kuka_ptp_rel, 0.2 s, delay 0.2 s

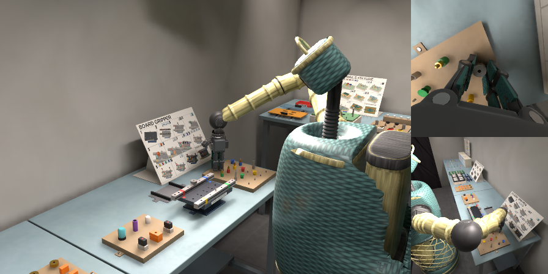R joints 138 51 27 111 -69 -61 -7, 676 -377 25, 0 1 -100, 71 -70 0, 25. Torso joints 573. Base. Camera -265 1153 783, 52 -79 -32, -83 -55 0

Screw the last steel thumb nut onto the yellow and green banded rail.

PTP_REL {A1 0.61, A2 0.00, A3 1.51, A4 1.17, A5 0.49, A6 -1.75, A7 -4.76}
GRIP(0.0)
